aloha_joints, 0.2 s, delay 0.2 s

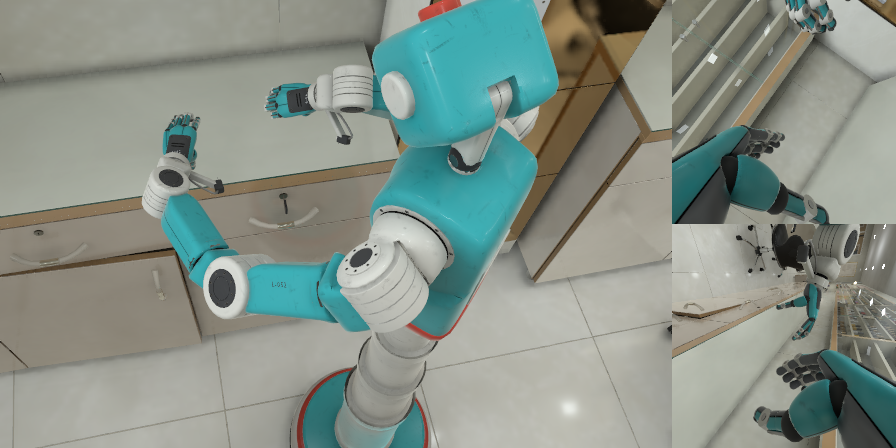R joints 22 31 -30 134 14 -90 -13, 338 -118 494, 41 -41 -82, 71 71 0, 34, tips 10 9 82, 14 53 83, 3 53 82, -8 53 80, -18 54 72. L joints 48 16 -44 56 102 -39 -70, 451 -4 443, 28 -49 -83, -41 72 -56, 63, tips 10 8 81, 14 -69 82, 3 -70 83, -8 -70 80, -19 -69 68. Torso joints 600. Camera -60 469 1368, 22 -45 -87, -84 -54 7
[0.830, 0.274, -0.762, 0.977, 1.787, -0.686, -1.221, 1.00, 0.010, 0.008, 0.081, 0.014, -0.069, 0.082, 0.003, -0.070, 0.083, -0.008, -0.070, 0.080, -0.019, -0.069, 0.068, 0.392, 0.546, -0.519, 2.331, 0.245, -1.567, -0.221, 0.53, 0.010, 0.009, 0.082, 0.014, 0.053, 0.083, 0.003, 0.053, 0.082, -0.008, 0.053, 0.080, -0.018, 0.054, 0.072, 0.600]

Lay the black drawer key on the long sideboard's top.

[0.820, 0.272, -0.723, 1.009, 1.727, -0.705, -1.181, 1.00, 0.010, 0.008, 0.081, 0.014, -0.069, 0.082, 0.003, -0.070, 0.083, -0.008, -0.070, 0.080, -0.019, -0.069, 0.068, 0.410, 0.552, -0.519, 2.345, 0.255, -1.584, -0.214, 0.54, 0.010, 0.009, 0.082, 0.014, 0.053, 0.082, 0.003, 0.053, 0.082, -0.008, 0.053, 0.080, -0.018, 0.055, 0.072, 0.556]
